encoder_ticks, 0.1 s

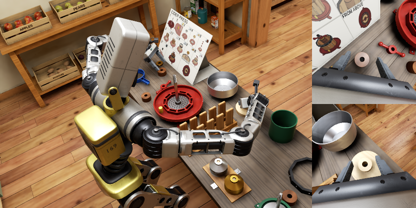R joints 77 40 -92 67 -64 39 -45, 629 -162 58, 41 59 -70, 82 -57 0, 66. L joints 102 63 -125 67 -38 59 -82, 521 397 74, 25 -52 -82, -90 -43 0, 76. Torso joints 348. Base. Camera -253 -817 1139, 36 63 -69, 78 -61 -16
2928,2500,1007,2806,1324,2496,1531,66,3203,2767,624,2807,1621,2725,1116,76,348,0,0,2048

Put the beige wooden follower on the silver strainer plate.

2909,2490,1001,2787,1341,2480,1502,66,3205,2768,624,2807,1620,2725,1117,76,347,0,0,2048
